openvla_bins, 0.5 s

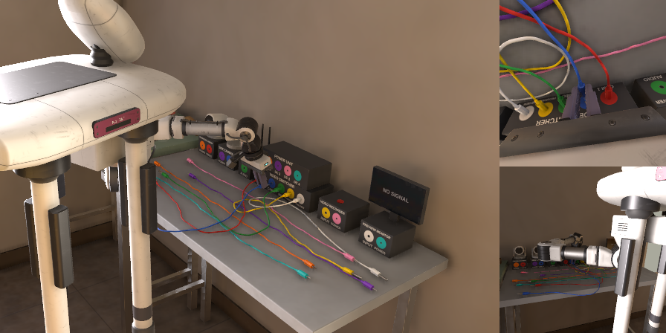R 42 57 1975, 23 78 58, -63 -34 70, 12. Base. Camera 1729, 6 -92 -40

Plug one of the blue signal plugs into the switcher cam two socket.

136 126 134 128 128 128 0 128 128 128
